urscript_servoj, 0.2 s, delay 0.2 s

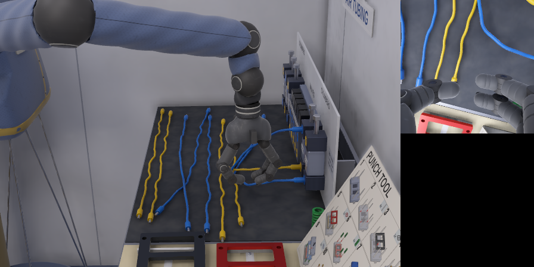R joints 112 47 -124 92 -74 12 117, 819 -437 93, 1 -4 -100, 97 26 0, 21, tips 0 -23 158, 15 21 160, -15 21 160. Torso joints 648. Base. Camera 774 -1792 821, -5 91 -40, 100 4 -3
servoj([1.9624, 0.8262, -2.1572, 1.6070, -1.2906, 0.2024, 2.0472])
rq_move(220)
set_thumb([0.000, -0.023, 0.158])
set_index([0.015, 0.021, 0.160])
set_middle([-0.015, 0.021, 0.160])
set_torso([0.648])
set_base([0.000, 0.000, 0.0000])

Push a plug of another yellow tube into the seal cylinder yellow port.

servoj([1.9201, 0.8658, -2.1320, 1.6190, -1.2953, 0.1688, 2.2634])
set_thumb([0.000, -0.022, 0.158])
set_index([0.015, 0.022, 0.160])
set_base([0.000, 0.000, -0.0001])
